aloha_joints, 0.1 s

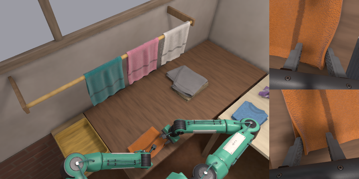R joints 84 91 -92 139 81 -62 -46, 407 -337 40, 28 26 -92, 95 5 31, 44. L joints 111 -4 -112 118 74 -58 39, 391 -148 37, 30 -23 -93, -95 -5 -30, 44. Torso joints 464. Base. Camera 34 140 1258, 53 -37 -76, -61 -79 -4
[1.945, -0.072, -1.953, 2.052, 1.293, -1.013, 0.688, 0.40, 1.467, 1.582, -1.610, 2.419, 1.417, -1.082, -0.806, 0.40, 0.464, 0.000, 0.000, 0.000]

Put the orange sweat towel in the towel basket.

[1.945, -0.070, -1.944, 2.056, 1.306, -1.013, 0.686, 0.40, 1.470, 1.587, -1.604, 2.425, 1.432, -1.098, -0.808, 0.40, 0.464, 0.000, 0.000, 0.000]
